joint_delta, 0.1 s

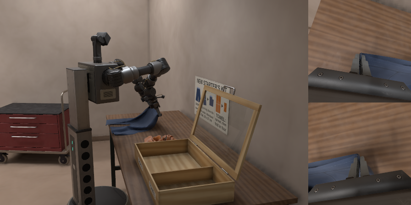R joints 102 3 -127 107 -63 -18 31, 524 -109 122, 36 -12 -93, -33 -94 -1, 6. L joints 96 29 -123 99 -38 -21 136, 625 184 123, 47 -17 -87, -33 -94 1, 5. Torso joints 791. Base. Camera -726 -1958 717, 53 82 -22, 84 -54 -1

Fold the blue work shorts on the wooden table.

R445532510413515494394498 L458457496394530532461495 B500500500
